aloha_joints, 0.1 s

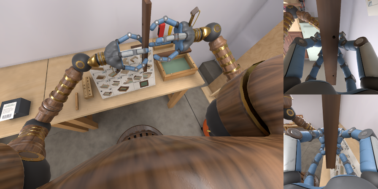R joints 90 52 -81 126 139 -67 76, 481 -187 401, 1 100 1, 70 0 -72, 97, tips 0 -59 179, 59 0 179, 0 58 179, -58 0 179. L joints 55 45 -87 132 96 -38 -80, 483 -129 367, 0 -100 0, 71 1 -71, 63, tips 0 40 178, 45 -2 178, 3 -42 178, -40 2 178. Torso joints 321. Base. Camera 93 -18 743, 41 -11 -91, -26 -97 0
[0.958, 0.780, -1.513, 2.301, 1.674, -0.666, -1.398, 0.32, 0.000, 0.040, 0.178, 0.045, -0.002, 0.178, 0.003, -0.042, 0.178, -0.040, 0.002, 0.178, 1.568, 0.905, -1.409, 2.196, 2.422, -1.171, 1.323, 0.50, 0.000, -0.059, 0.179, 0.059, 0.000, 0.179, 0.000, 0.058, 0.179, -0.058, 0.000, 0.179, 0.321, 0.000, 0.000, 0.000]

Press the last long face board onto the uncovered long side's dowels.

[0.958, 0.780, -1.514, 2.301, 1.673, -0.665, -1.398, 0.24, 0.000, 0.029, 0.174, 0.027, 0.011, 0.172, -0.010, -0.026, 0.172, -0.026, -0.010, 0.172, 1.544, 0.901, -1.426, 2.227, 2.390, -1.118, 1.340, 0.50, 0.000, -0.058, 0.179, 0.059, 0.000, 0.179, 0.000, 0.059, 0.179, -0.059, 0.000, 0.179, 0.322, 0.000, 0.000, 0.000]
